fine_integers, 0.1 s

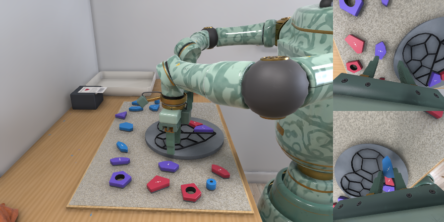R 476 -86 83, -1 0 -100, -64 -77 1, 27. L 516 159 76, -1 0 -100, -25 -97 1, 50. Base. Camera 504 759 454, 5 -91 -41, -100 -5 -1
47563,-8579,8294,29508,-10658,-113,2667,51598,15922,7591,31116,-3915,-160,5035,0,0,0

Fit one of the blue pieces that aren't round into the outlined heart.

48350,-7126,7336,30185,-8861,9,0,52772,17991,5627,31312,-2696,-10,5035,-1,6,1
